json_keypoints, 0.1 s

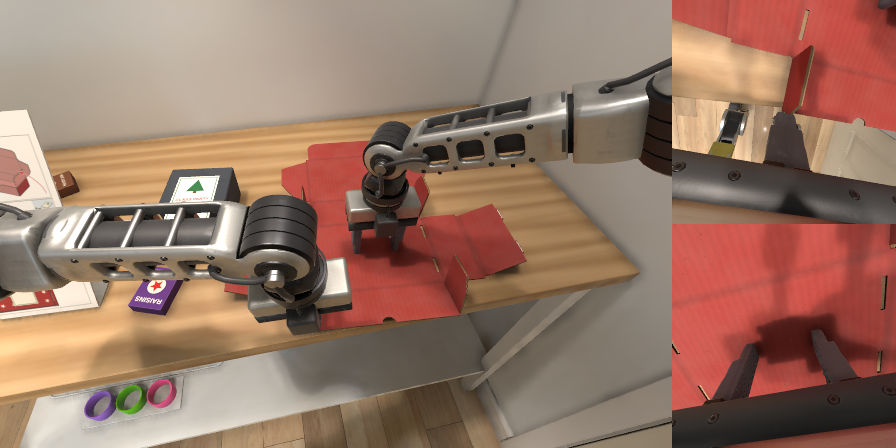R 468 -103 15, 1 0 -100, 4 -100 0, 60. L 313 13 59, 10 -8 -99, 4 -100 9, 0. Base. Head -4 49. Camera 113 -5 484, 66 -5 -75, -7 -100 0
{"right": {"points": [466.8, -103.4, 135.0, 466.3, -63.5, 15.0, 469.4, -143.2, 15.0]}, "left": {"points": [300.2, 23.1, 178.1, 313.0, 3.3, 60.0, 312.2, 23.2, 58.3]}, "base": [0.0, 0.0, 0.000], "head": [-0.071, 0.856]}

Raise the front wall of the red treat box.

{"right": {"points": [466.0, -104.7, 116.8, 464.6, -64.9, -3.2, 468.0, -145.1, -3.1]}, "left": {"points": [324.7, 23.9, 189.7, 338.1, 4.3, 71.6, 337.2, 24.3, 69.9]}, "base": [0.1, 0.0, 0.000], "head": [-0.070, 0.854]}
